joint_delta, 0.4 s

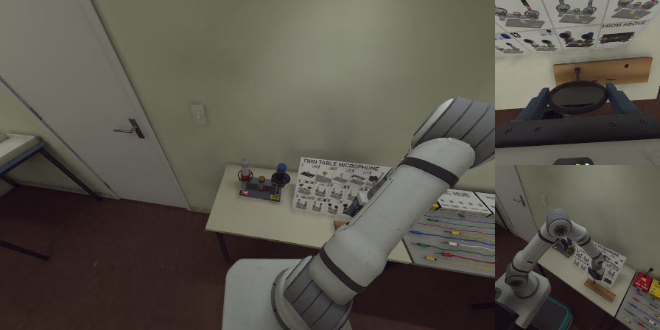R joints 49 38 114 0 28 -40, 378 -361 146, 0 0 -100, -15 -99 0, 89. Torso joints 597. Base. Camera 4 150 849, 69 0 -72, 1 -100 0

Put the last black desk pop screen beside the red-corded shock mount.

R499482502500515501495 B500500500
